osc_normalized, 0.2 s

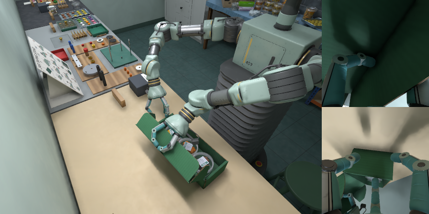R 516 -183 72, 14 55 -82, -90 41 12, 71, tips 0 -43 146, 37 22 145, -38 22 145. L 683 26 177, 87 4 -50, 21 88 43, 6, tips 0 14 132, 8 -4 129, -10 -2 131. Base. Camera 891 365 805, -39 -58 -72, -82 58 -2

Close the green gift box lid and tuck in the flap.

[0.000, 0.000, 0.000, 0.000, 0.000, 0.000, 0.21, 0.000, 0.000, 0.000, 0.000, 0.000, 0.000, 0.000, 0.000, 0.000, -0.008, 0.001, 0.003, 0.000, 0.000, 0.000, 0.85, 0.000, 0.000, 0.000, 0.007, -0.004, 0.004, -0.010, -0.004, 0.007, 0.000, 0.000, 0.000]
